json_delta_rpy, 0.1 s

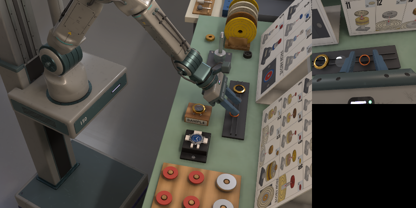R 634 164 932, 69 21 -69, 28 -96 -1, 42. Camera 904 -754 1823, -39 62 -69, 86 51 -2

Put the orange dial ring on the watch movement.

{}
